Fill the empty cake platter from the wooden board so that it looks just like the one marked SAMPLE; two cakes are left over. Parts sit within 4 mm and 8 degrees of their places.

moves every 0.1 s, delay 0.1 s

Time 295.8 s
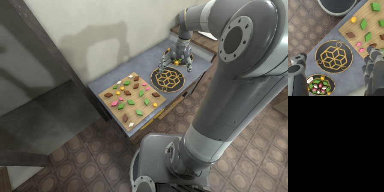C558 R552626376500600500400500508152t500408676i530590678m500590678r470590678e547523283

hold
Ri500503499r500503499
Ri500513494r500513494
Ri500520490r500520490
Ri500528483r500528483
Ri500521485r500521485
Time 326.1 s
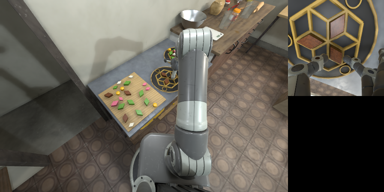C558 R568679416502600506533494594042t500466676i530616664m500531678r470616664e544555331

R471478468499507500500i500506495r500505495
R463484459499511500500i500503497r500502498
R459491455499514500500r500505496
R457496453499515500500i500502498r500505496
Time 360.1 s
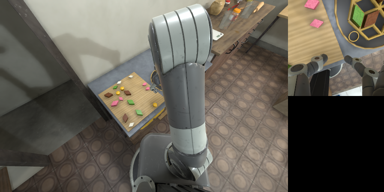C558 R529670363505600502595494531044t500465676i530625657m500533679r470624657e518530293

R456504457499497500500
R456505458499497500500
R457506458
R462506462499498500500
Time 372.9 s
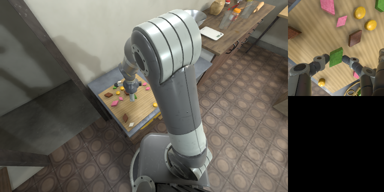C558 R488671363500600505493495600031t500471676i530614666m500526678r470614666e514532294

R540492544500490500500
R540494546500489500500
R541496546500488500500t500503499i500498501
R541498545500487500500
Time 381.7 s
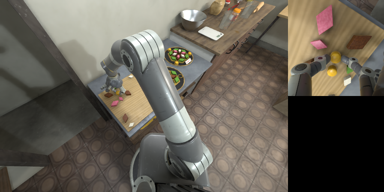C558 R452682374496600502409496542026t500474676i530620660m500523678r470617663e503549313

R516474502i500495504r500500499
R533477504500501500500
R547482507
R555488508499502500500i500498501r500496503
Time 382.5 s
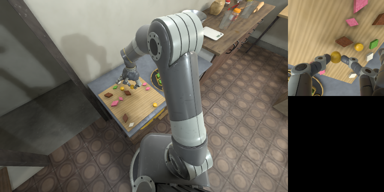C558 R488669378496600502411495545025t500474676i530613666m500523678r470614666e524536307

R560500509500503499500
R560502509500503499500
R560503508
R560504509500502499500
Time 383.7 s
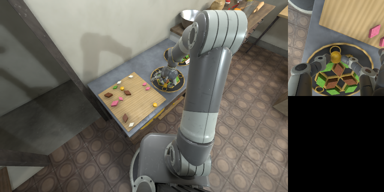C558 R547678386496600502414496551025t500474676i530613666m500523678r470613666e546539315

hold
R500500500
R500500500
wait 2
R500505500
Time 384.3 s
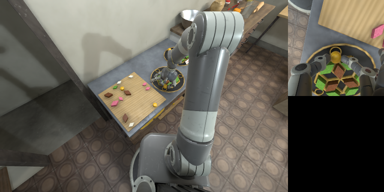C558 R547679386496600502414496551025t500474676i530613666m500523678r470613666e546540315

R499510500
R499513500
R500512500
R501508500
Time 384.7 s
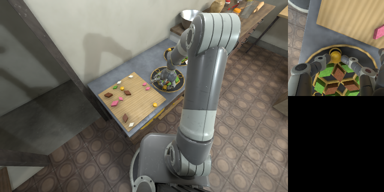C558 R547684386496600502414496551025t500474676i530613666m500523678r470613666e546542318

R500505500
R500503500
hold
hold
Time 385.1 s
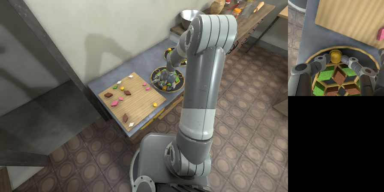C558 R547686386496600502414496551025t500474676i530613666m500523678r470613666e546543319

hold
R500500500t500502499m500497499
R500501500t500501500m500499500
Rt500498500m500502500
R500498500t500497500m500503500
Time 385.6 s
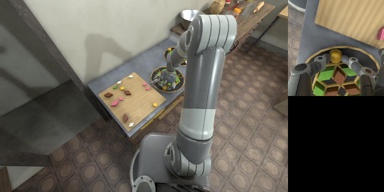C558 R547686386496600502414496551026t500474676i530613666m500524678r470613666e546543319

R500493500t500496500m500504500
R500488499t500492500i500503498m500508500r500503498
R499479497500501500500i500507495r500507495
R496472492500502500500i500508494r500508493
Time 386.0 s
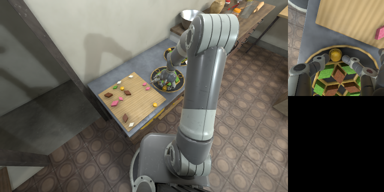C558 R547682386496600502414496551038t500468676i530614665m500530679r470615665e546540315

R487473477500507500500i500508494r500507494
R478479462500512500500r500505496
R472488451499516500500i500504497
R470497446499519500500r500501499
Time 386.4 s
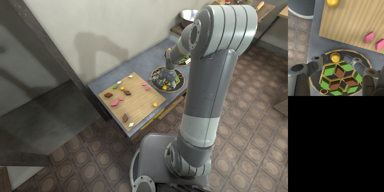C558 R540672374497600504422495562045t500465676i530623658m500533678r470624658e541530300

R472503450499518500500
R476506456499515500500r500501499
R482508466499510500500r500504496
R486508475499507500500
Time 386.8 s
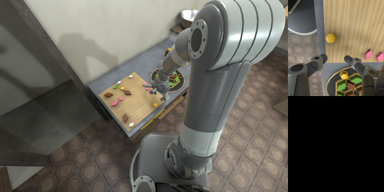C558 R528673353498600504440495580045t500465676i530625657m500533678r470622660e536526290

R490506484499504500500
R494504490500502500500
R498502495r500503497
R500501499
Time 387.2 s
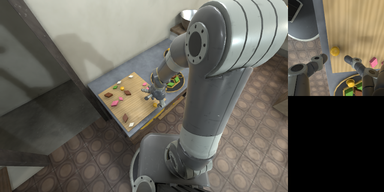C558 R524676346498600504445495584045t500465676i530625657m500533678r470622659e535525288

Rr500503497
hold
R500501500
R500507500
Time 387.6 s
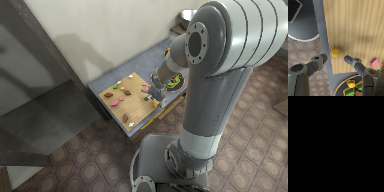C558 R524676346498600504445496583045t500465676i530625657m500533678r470621660e535525288

R499513500r500503497
R499516500
R500515500
R501512500r500503497
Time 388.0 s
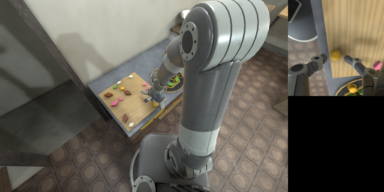C558 R524682346498600504445496583045t500465676i530625657m500533678r470620661e533528294

R501508500
Rr500503497
Rr500503497
Rr500503497
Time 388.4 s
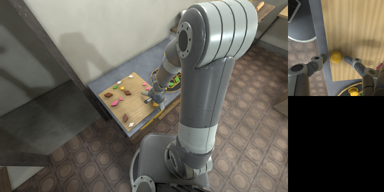C558 R524684346498600504445496583045t500465676i530625657m500533678r470618663e533529296

Rr500506494
Rt500505500m500495500
Rt500506500m500494500
Rm500494500
Rt500506500m500494500
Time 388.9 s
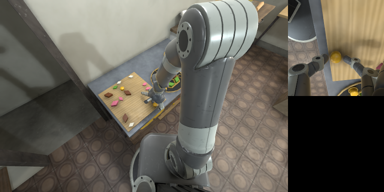C558 R524684346498600504445496583035t500470676i530625657m500528678r470619662e533529296

Rt500506500m500494500
Rt500506500m500494500
Rt500506500m500494500
Rt500503499i500499501m500495498r500505495
Ri500497503r500503498
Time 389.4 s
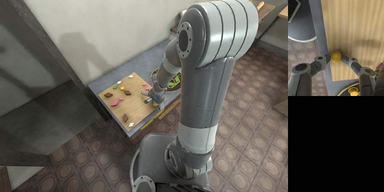C558 R524684346498600504445496583025t500474677i530625657m500523679r470619662e533529296

R500495500i500495504r500501499e498498496
R500489500i500495504e499495490
R501480502i500496503r500499501e504493484
R505475506i500495504r500496503e507492481
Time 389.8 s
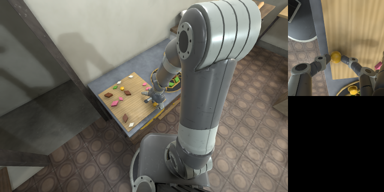C558 R524681346498600504445496583026t500474676i530619661m500523678r470619662e533527292

R516476519499501500500i500494504r500496503e508496490
R526480533499502500500r500499501e509501504
R534486542499502500500r500498501e509505516
R538490546500503500500
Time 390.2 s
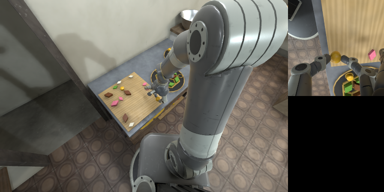C558 R533671357498600504447496584026t500474676i530613666m500523678r470617664e537526292

R539494547500503500500m500496499r500499500
R539496547500503500500r500499501
R539498547501504500500
R539499547501504500500
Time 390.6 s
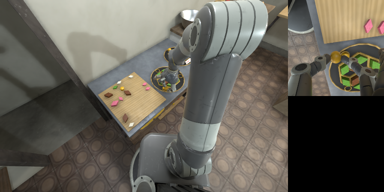C558 R550668377498600503451496587026t500474676i530613666m500523678r470615665e542533305

R539501547501504500500
R539503548501504499500
R539504547501504499500
R537505546501503500500
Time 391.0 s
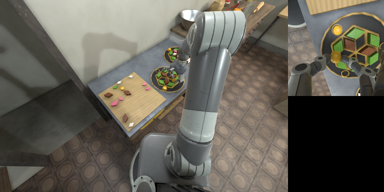C558 R568669398498600503456497590026t500474676i530613666m500523678r470613666e549544320

R535507543501503500500
R531510538
R524511530501502500500
R517512522
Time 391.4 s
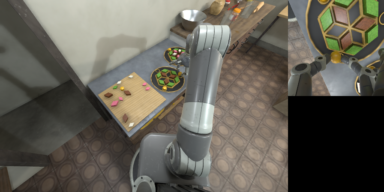C558 R583673416498600503460497591026t500474676i530613666m500523678r470613666e557559332

R510514512
R503514504
R500509501
R499505500
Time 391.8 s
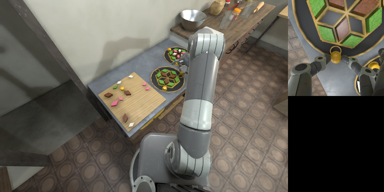C558 R587679421498600503461496592026t500474676i530613666m500523678r470613666e559564336

R500502500501500499500
hold
hold
R500500499
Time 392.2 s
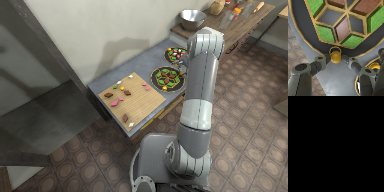C558 R587679421499600504461496592026t500474676i530613666m500523678r470613666e559564336

R500501499
R499505500
R499510500
R500512500
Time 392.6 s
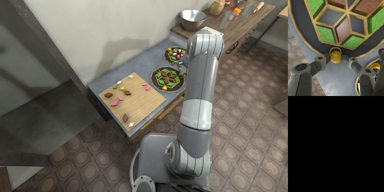C558 R587682421499600504460496592026t500474676i530613666m500523678r470613666e559565336

R500511500
R500508500
R500506500
hold
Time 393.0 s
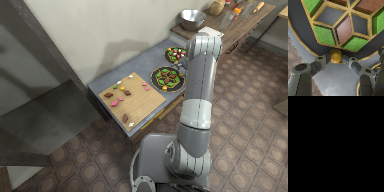C558 R587686421499600504460496592026t500474676i530613666m500523678r470613666e559567337

hold
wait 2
R500501500t500502499m500497499
Rt500501500m500499500
Rt500499500m500501500
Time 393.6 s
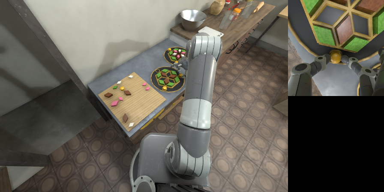C558 R587686421499600504460496592026t500474676i530613666m500523678r470613666e559567338

R500498500t500498500m500502500
R500493500t500496500m500503500e497497499
R499488499t500495500m500504500e496494497
R496481498t500493500i500506496m500508500r500505496e495489494
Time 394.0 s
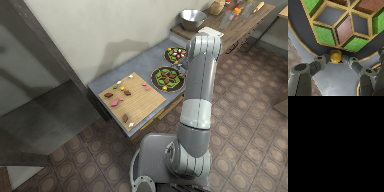C558 R587684420499600504461496592031t500471676i530613666m500526679r470613666e558566337

R489475497i500509494r500508493e492485491
R473475493500503500500i500509493r500509493e483479488
R456481487500506500500i500505495r500507494e474476486
R446486484499508500500i500503497e468476484
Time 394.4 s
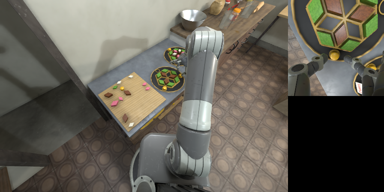C558 R578674418499600505464495593044t500466676i530622660m500533679r470622659e551556331

R441490482499509500500
R439493482499511500500i500502499r500504496
R439495482499512500500r500503497
R438497482500512500500
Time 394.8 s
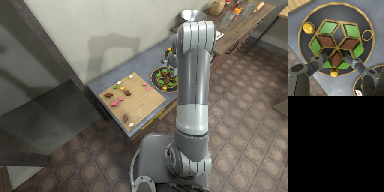C558 R552670411499600504479496598044t500465676i530625657m500533679r470621660e536548324

R439499482500513500500
R439499482499514500500r500503497
R438501482499514501500
R438502482500513501500r500503497
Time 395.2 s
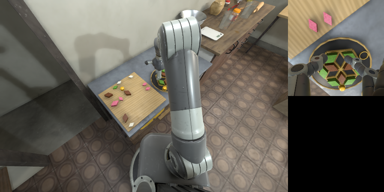C558 R524670403500600504500496600045t500465676i530625657m500533679r470619662e522545318

R439502482500513500500r500503497
R439503481500513500500r500506494e465504486
R439504482500513500500r500507494
R439505482500512500500
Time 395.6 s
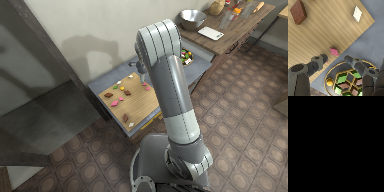C558 R497671395501600505521495598045t500465676i530625657m500533679r470618663e506546311

R440505482500511500500r500504497
R446506484499509500500r500503497
R453506486500507501500
R464507489500505501500
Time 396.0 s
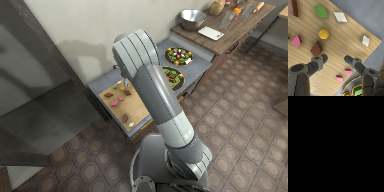C558 R471673388502600504536496593045t500465676i530625657m500533679r470624658e494550307

R473505492500504501500
R482504495
R489502497500501500500
R495501498
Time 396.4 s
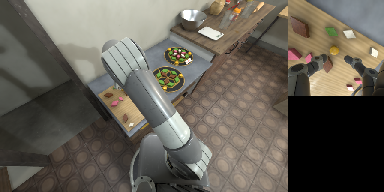C558 R460676385502600504541496591045t500465676i530625657m500533679r470625657e490553306

hold
hold
hold
R501507500
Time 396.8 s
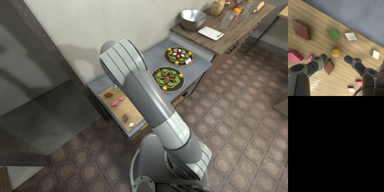C558 R459676385502600504541496591045t500465676i530625657m500533679r470625657e489553306

R501514501
R501517501
R500515500
R500512499
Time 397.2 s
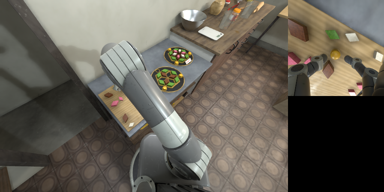C558 R460682385502600504541496591045t500465676i530625657m500533679r470625657e488556308

R500508500
hold
hold
hold
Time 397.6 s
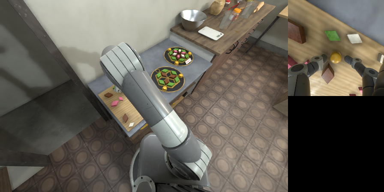C558 R459685385502600504541496591045t500465676i530625657m500533679r470625657e488557309

Rt500506500m500494500
hold
Rt500506500m500494500
Rt500506500m500494500
Rt500506500m500494500
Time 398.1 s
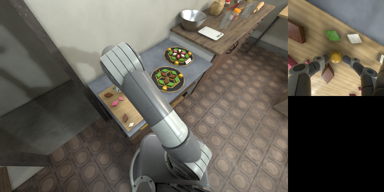C558 R459685385502600504541496591033t500471676i530625657m500527679r470625657e488557309

Rt500506500m500494500
Rt500502499m500498499
Rt500503499i500498501m500495498r500497503
R500498500i500496503r500493506
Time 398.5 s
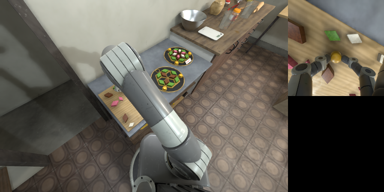C558 R459684385502600504541496591026t500474676i530624658m500524679r470625657e488557309

R500493500t500504499i500496504m500494498
R501484501i500494505
R503477502i500493506r500496503
R512475508500501500500i500495504r500495503
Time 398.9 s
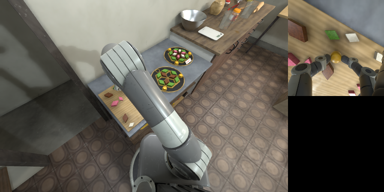C558 R460678386502600504541496591026t500474676i530617663m500523678r470618663e489554307

R526477518
R538482526500502500500
R546488531500504500500
R548492533499504500500
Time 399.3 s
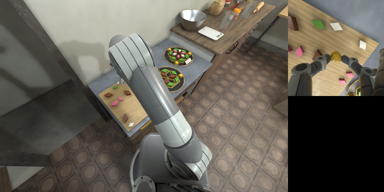C558 R475670396502600504544495589026t500474676i530615665m500523678r470613665e497551311

R548495534499504500500
R549497534500505500500e516509521
R549499533501505500500e516511521
R548500533501504500500e518513523
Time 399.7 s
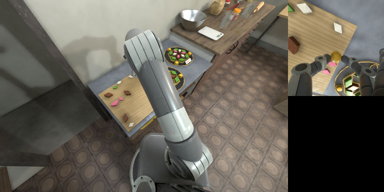C558 R497668411502600503550496586026t500474676i530615665m500523678r470613665e505555320

R549501534500505500500
R549503534500505500500
R548505534501504500500
R546507532501504500500
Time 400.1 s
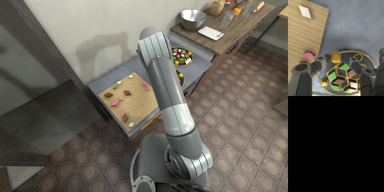C558 R519670425502600503556496583026t500474676i530615665m500523678r470613665e515563332

R542508529501503500500
R535510524501502500500
R527512518501502500500
R517514511
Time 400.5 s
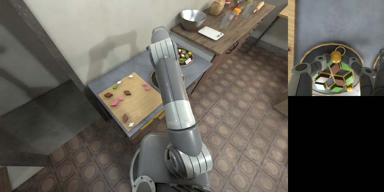C558 R535674436502600503559496580026t500474676i530615665m500523678r470613665e524574341

R507514505
R501511502
R499507500
R500503500
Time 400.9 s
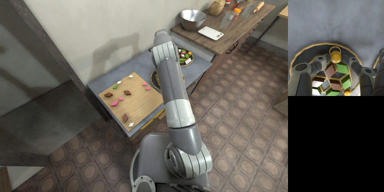C558 R537679437503600503560496580026t500474676i530615665m500523678r470613665e526577342

R500501500
hold
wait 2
R500505499
R500510498
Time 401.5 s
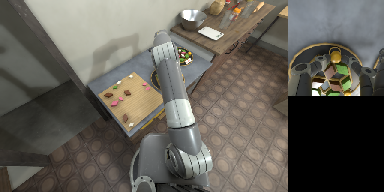C558 R537680438503600504560495580026t500474676i530615665m500523678r470613665e525578343

R499512499
R500511500
R501509500
R501506500
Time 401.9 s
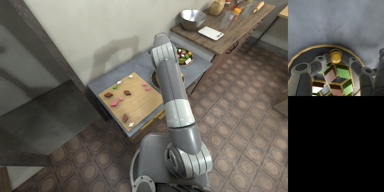C558 R537685437503600504560496580026t500474676i530615665m500523678r470613665e525580343

R500502500
hold
hold
R500500500t500502499m500497499
R500501500t500501500m500499500
